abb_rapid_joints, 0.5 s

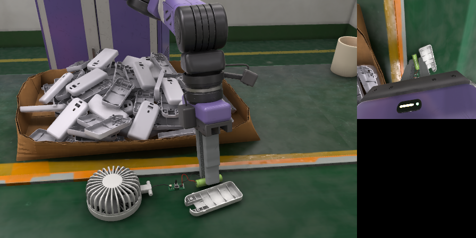R joints -119 63 85 101 119 81 -98, 549 513 22, 27 15 -95, 82 48 31, 16. Torso joints 335. Camera 1018 536 471, -81 -14 -57, -18 98 2
MoveAbsJ [-118.9,62.8,85.0,100.6,118.6,81.5,-98.3], vmax, fine, tool0;
g_MoveTo 16.4;
Set_torso [335.4];

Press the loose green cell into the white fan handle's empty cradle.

MoveAbsJ [-118.8,62.9,85.0,100.4,118.5,81.4,-98.2], vmax, fine, tool0;
g_MoveTo 12.4;
